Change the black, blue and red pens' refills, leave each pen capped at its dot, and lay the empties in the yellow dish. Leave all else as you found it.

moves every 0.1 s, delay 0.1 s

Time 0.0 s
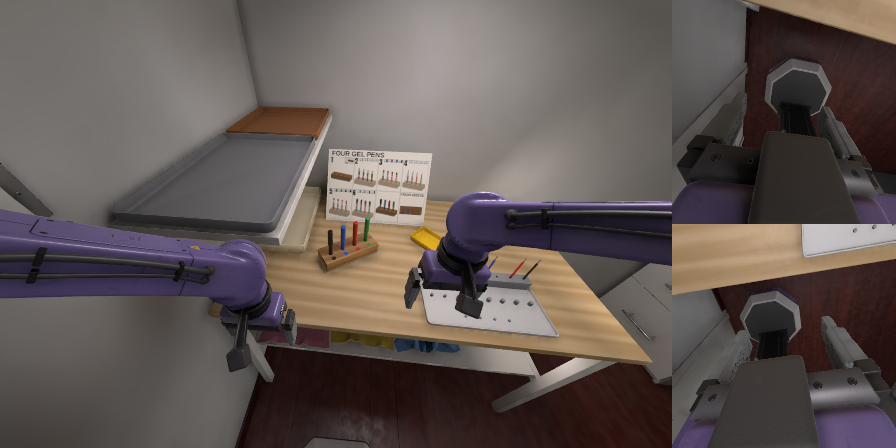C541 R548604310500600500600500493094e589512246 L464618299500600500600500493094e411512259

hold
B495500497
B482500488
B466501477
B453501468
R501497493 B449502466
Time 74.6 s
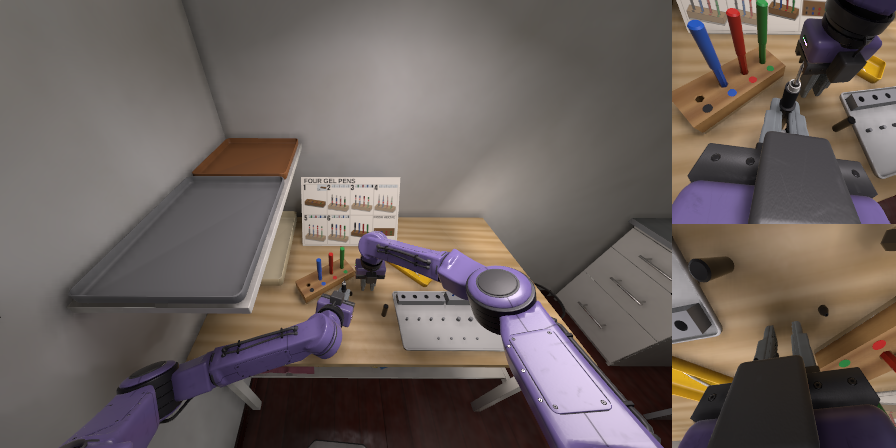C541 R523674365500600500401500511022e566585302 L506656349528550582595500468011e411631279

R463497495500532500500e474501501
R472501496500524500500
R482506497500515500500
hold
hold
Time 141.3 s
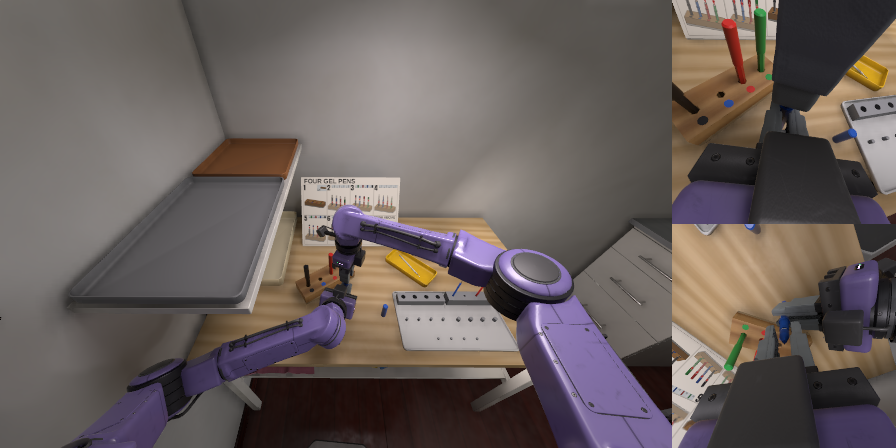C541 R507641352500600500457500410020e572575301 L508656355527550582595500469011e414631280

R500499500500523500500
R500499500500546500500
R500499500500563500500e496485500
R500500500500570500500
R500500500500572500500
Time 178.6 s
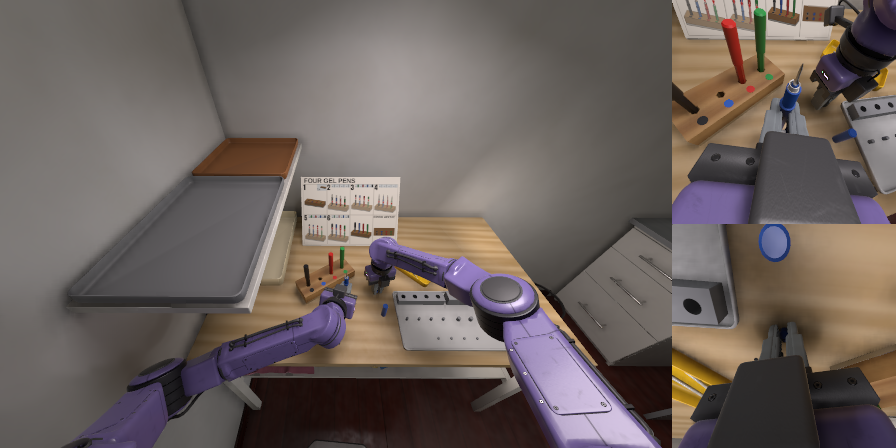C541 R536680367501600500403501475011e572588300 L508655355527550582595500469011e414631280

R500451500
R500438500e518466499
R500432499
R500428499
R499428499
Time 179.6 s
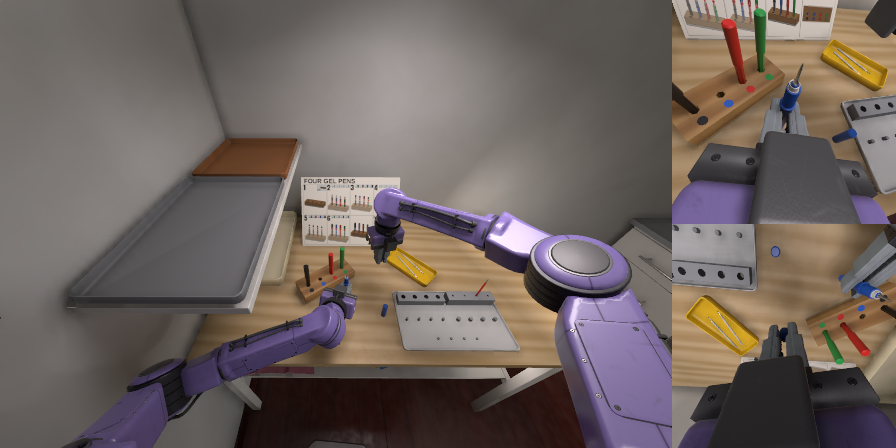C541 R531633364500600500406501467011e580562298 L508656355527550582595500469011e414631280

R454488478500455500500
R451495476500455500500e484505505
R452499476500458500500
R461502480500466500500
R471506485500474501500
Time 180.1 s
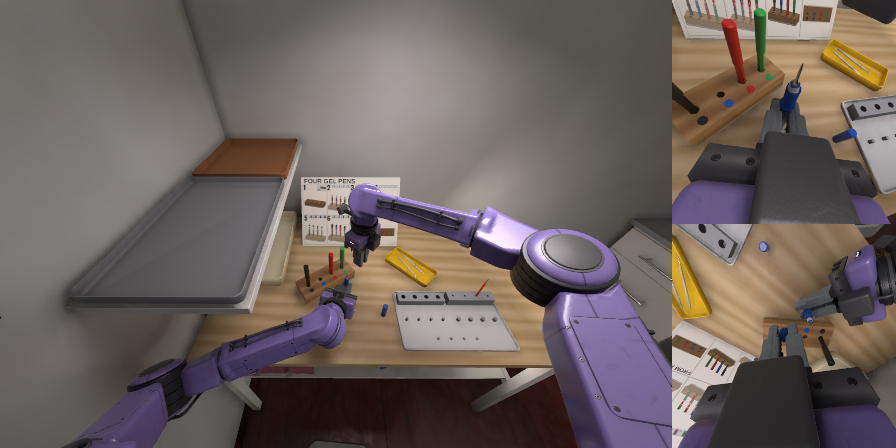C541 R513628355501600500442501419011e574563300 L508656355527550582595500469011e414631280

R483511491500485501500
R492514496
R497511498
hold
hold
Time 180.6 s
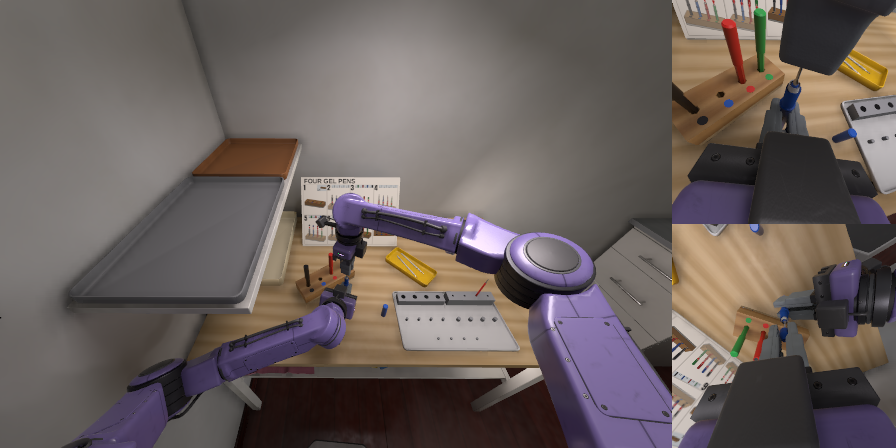C541 R507633352500600500457500410011e572566300 L508656355527550582595500469011e414631280

hold
R500506500
R500511500
R500516500
R500517500
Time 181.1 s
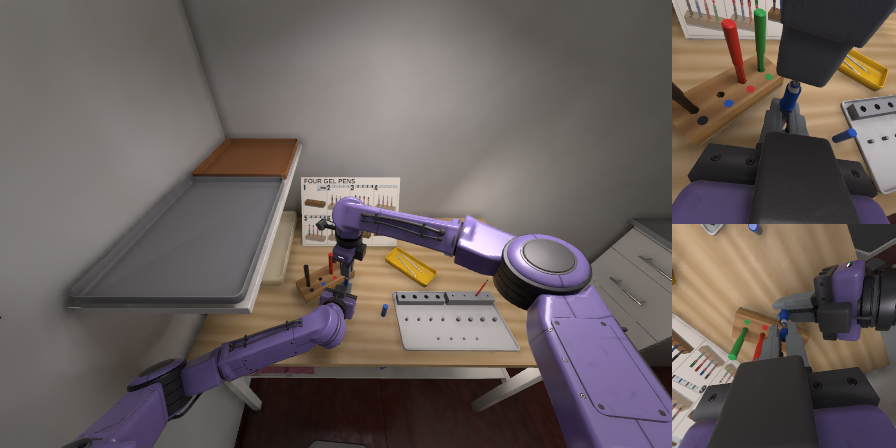C541 R507636352500600500457500410011e572567301 L508656355527550582595500469011e414631280

R500515500
R500512500
hold
hold
hold
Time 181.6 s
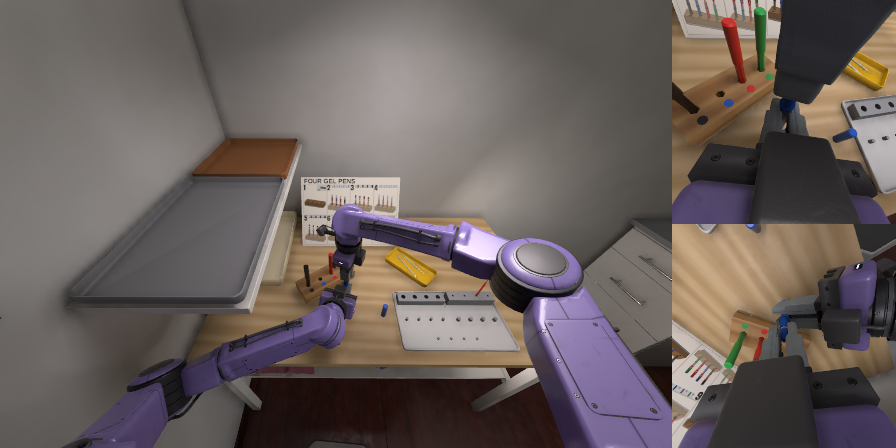C541 R507640352500600501457500410011e572569301 L507656355527550582595500469011e414631280

R500501500499523500500e498499500
R500501500499546500500
R500501500499565500500
R500501500500571500500e494483498
R500501499500573500500
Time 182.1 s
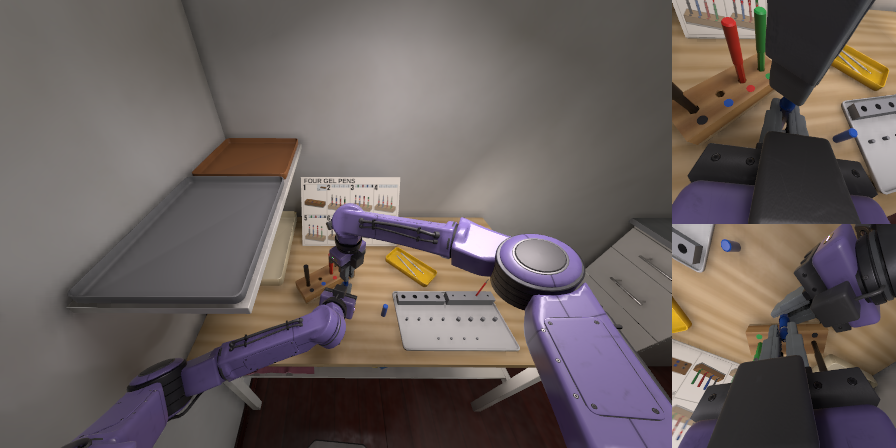C541 R507640352500600500414500449011e570565301 L508656355527550582595500469011e414631280

R500501499500573500500
R500501500500574500500e491482497
R500501500500574500500
R500501500500574500500
R500502500500574500500
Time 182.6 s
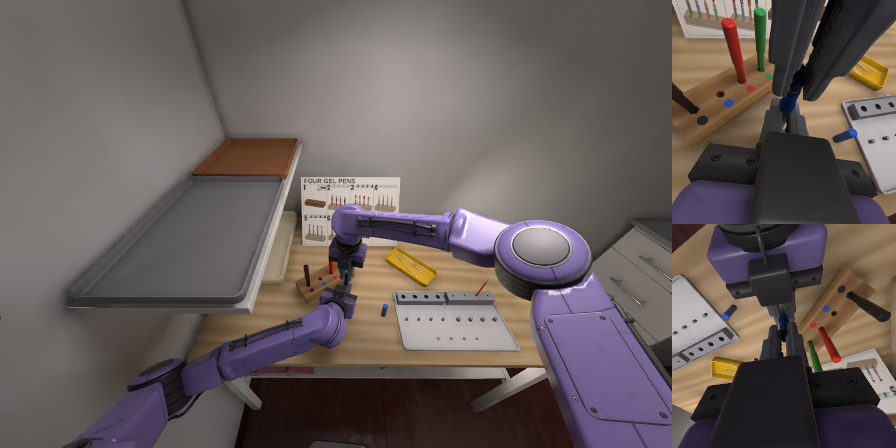C541 R507640352500600500413500549011e566557299 L508656355527550582595500469011e414631280

R500502500500574500500e487483495
R500501500500574500500
R500501500500573500500
R500501500500573500500
R500501500500574500500e483485493
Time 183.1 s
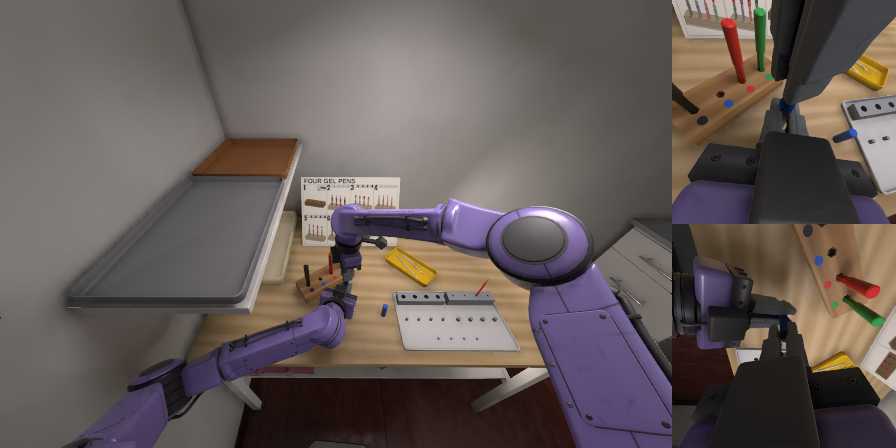C541 R507640352500600500498500600011e560550297 L508656355527550582595500469011e414631280

R500501500501574500500
R500501500501574500500
R501501500501574500500
R501501500500574500500
R500501500500574500500
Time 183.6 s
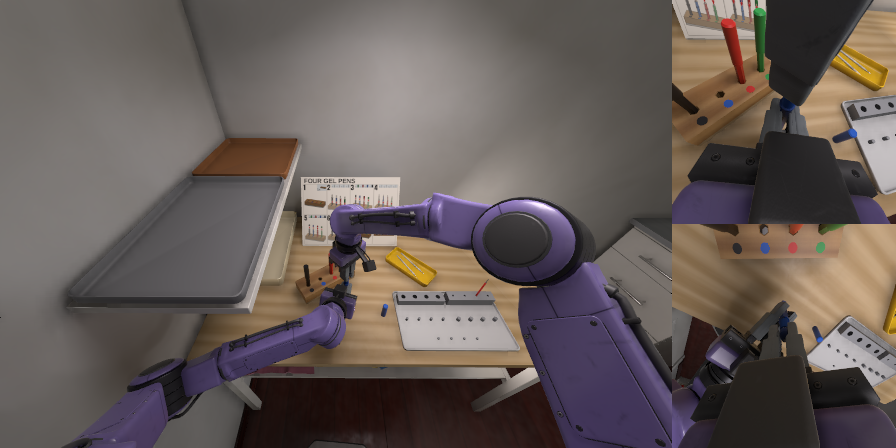C541 R507640352500600501586500552011e551543294 L508656355527550582595500469011e414631280

R500501500500573500500
R500501500501573500500e482494493
R500501500501569500500e491497496
R501501500500562500500e496499498
R501501500500547500500
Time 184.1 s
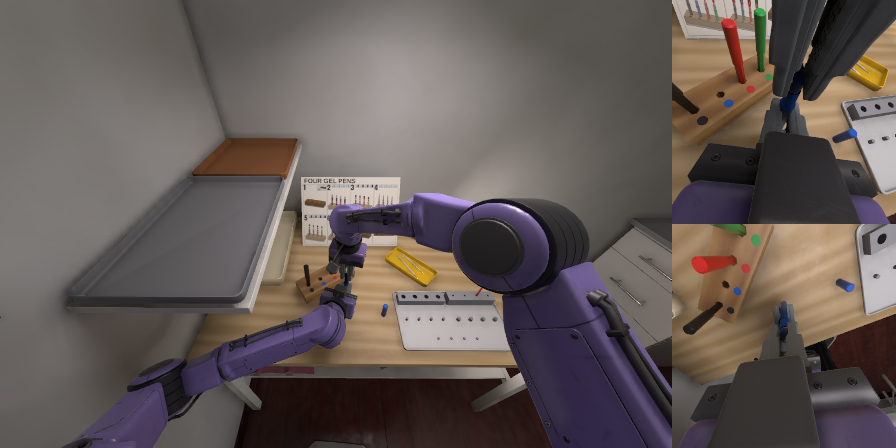C541 R507640352500600501590500456011e545541291 L508656355527550582595500469011e414631280

R501501500500532500514e500501501
R500501500500517500508
hold
R500500500
R500500500500497500500
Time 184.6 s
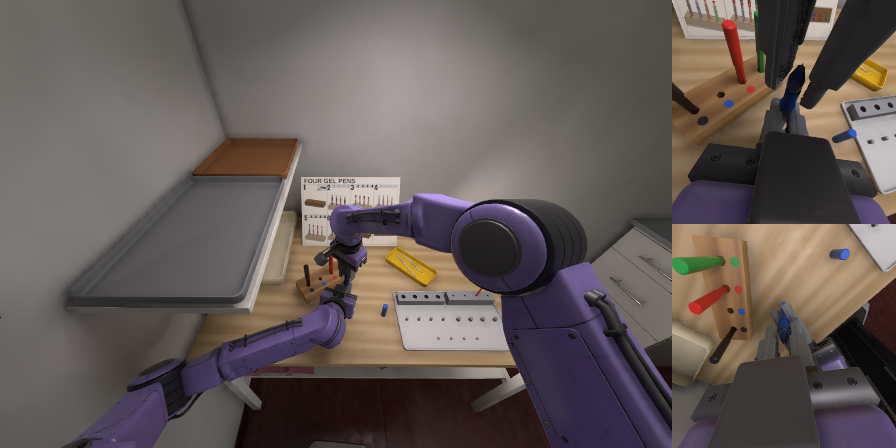C541 R507640352500600500574500433019e545541291 L508655355527550582595500469011e414631280

R500500500500477500500
R500500500500454500500
R500500500501437500500
R500500500500430500500e523510509
R500500499500428500500
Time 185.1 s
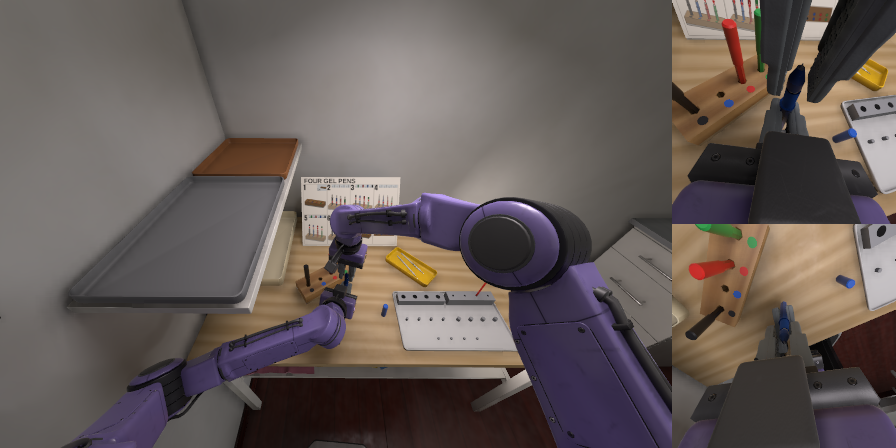C541 R507640352500600501599500487019e550543293 L508655355527550582595500469011e414631280

R500499500500427500500
R500500500500427500500
R500500500501427500500e522515508
R500500500501427500500
R500500500501427500500
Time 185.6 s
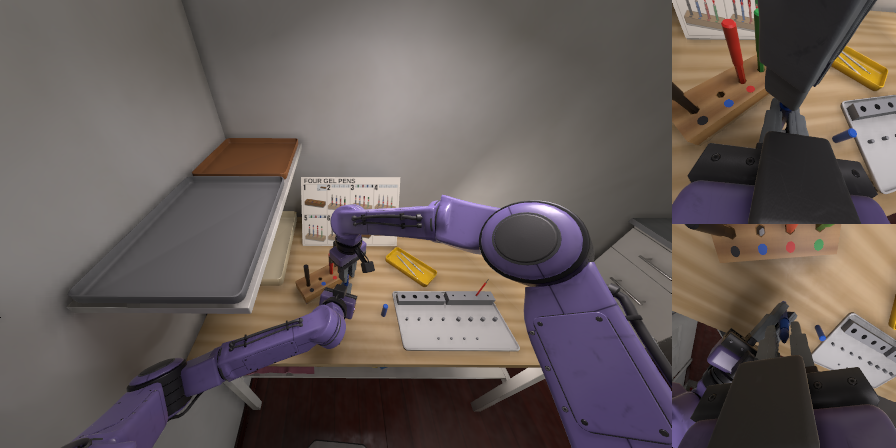C541 R507640352499600501562500579019e559549297 L508655355527550582595500469011e414631280

R500500500500427499500e518520507
R500500500500427499500
R500500500500427499500
R501500500500427500500
R500500500500427500500e513520504
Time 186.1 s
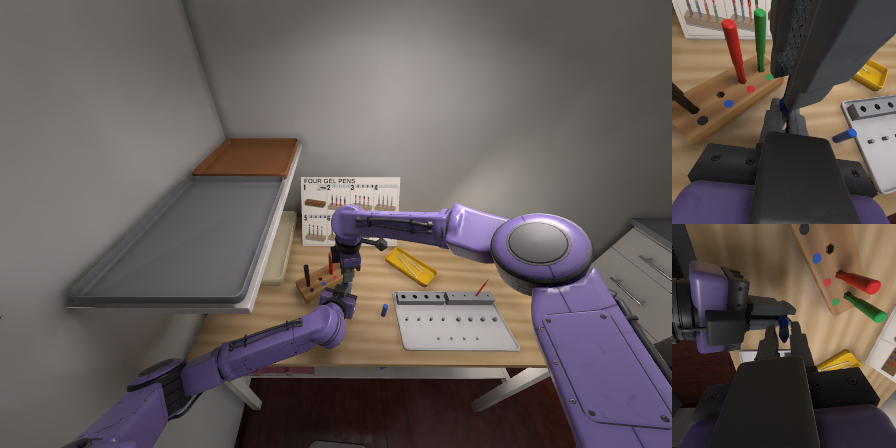C541 R507640352500600500463500593019e565557299 L508656355527550582595500469011e414631280

R500500500500427500500
R500500500500427500500
R500500500500427500500e509520503
R500500500500427500500
R500500500500427500500
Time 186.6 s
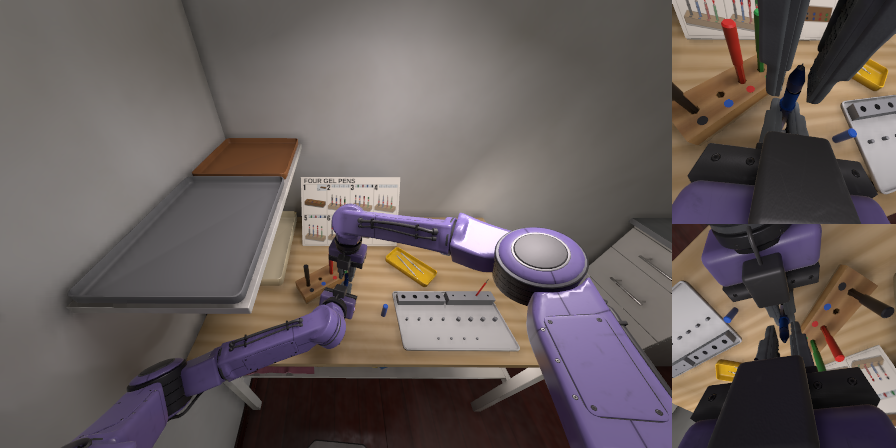C541 R507640352500600500401500514019e570565301 L508655355527550582595500469011e414631280

R500500500500427500500e507518501
R500500499500427500500
R500500500500427500500e506521501
R500500500500431500500
R500500500500450500500
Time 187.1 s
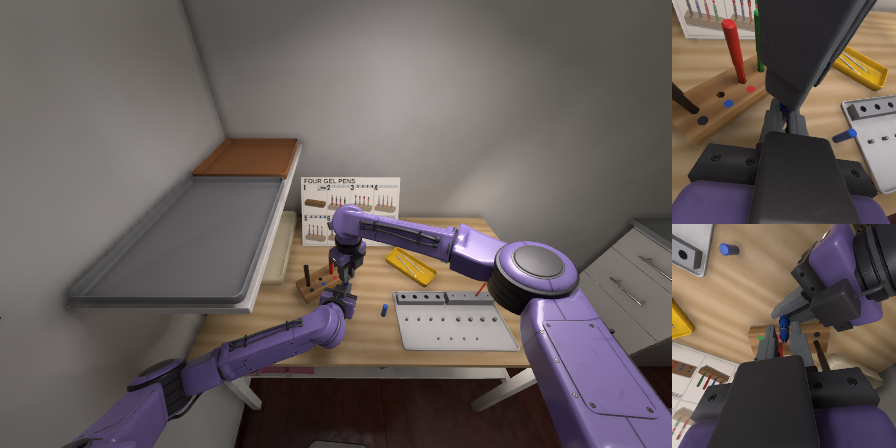C541 R507640352500600500437500422019e572573301 L508656355527550582595500469011e414631280

hold
hold
hold
hold
hold
R500500500500500500488
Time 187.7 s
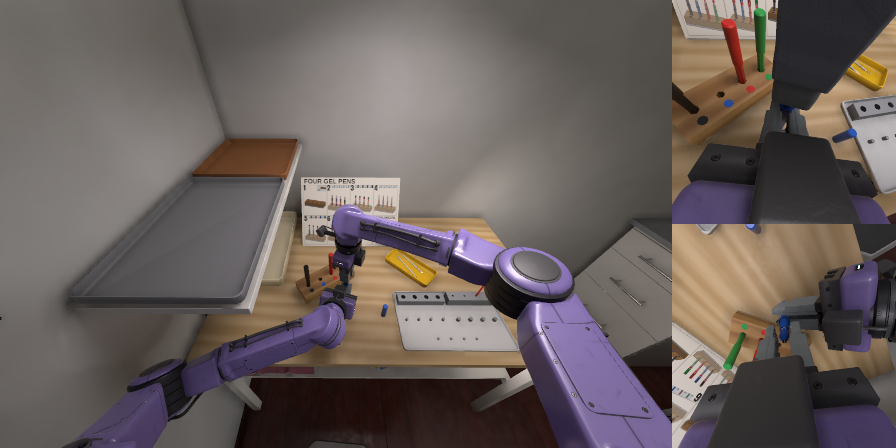C541 R507640352500600500457500410019e572574301 L508656355527550582595500469011e414632280

hold
hold
hold
R500500500500512500500
R500500500500535500504e498493500
R500500500500555500500
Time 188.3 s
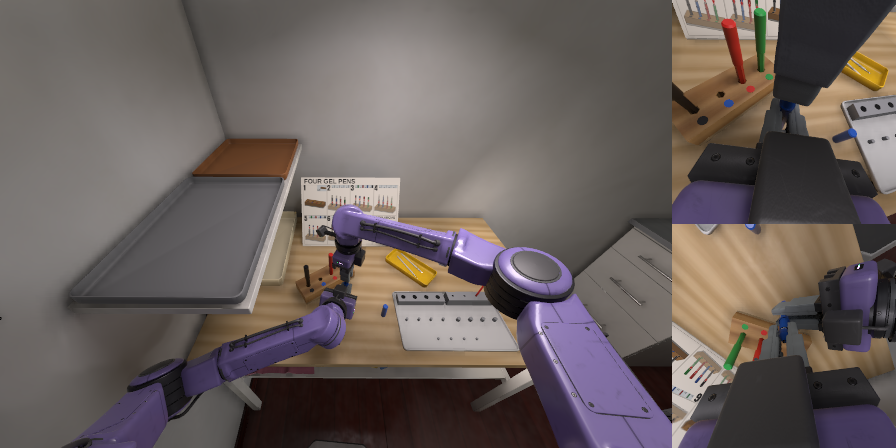C541 R507640352500600500452500412012e572573301 L508656355527550582595500469011e414632280

R500500500501568500500e497484499
R500499500501571500500
R500500500501573500500e495483499
R500500500500573500500
R500500500500573500500
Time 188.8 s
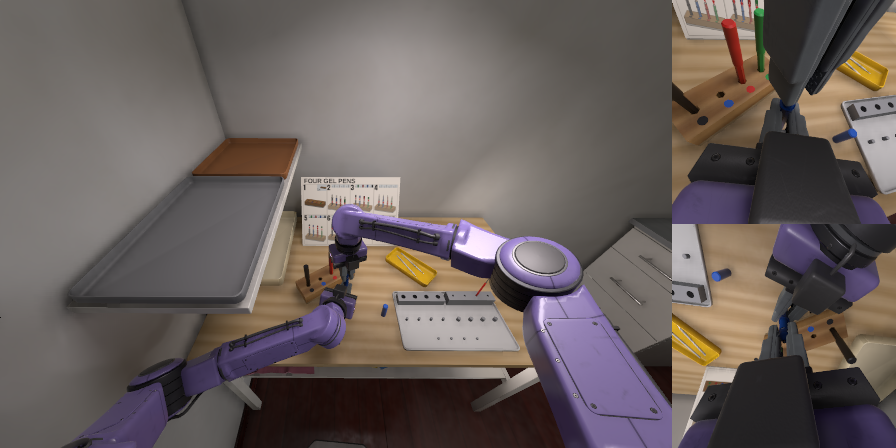C541 R507640352500600500401500489012e570566301 L508656355527550582595500469011e414631280

R500500500500573500500e492481497
R500499500501573500500
R500499500500573500500e491483497
R500499500500573500500
R500500500500573500500
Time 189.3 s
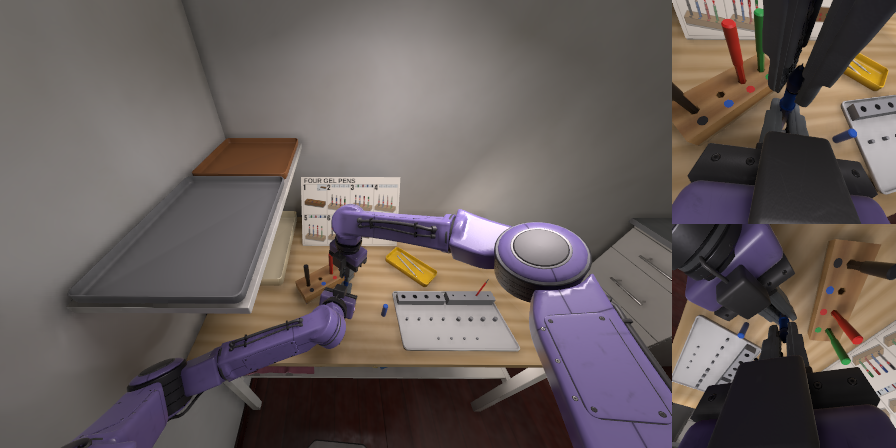C541 R507640352500600500440500580012e566558300 L508655355527550582595500469011e414631280

R501500500500573499500e486482495
R500500500500573499500
R500499500500573500500
R500499500501574500500e484483494
R501499500501574500500
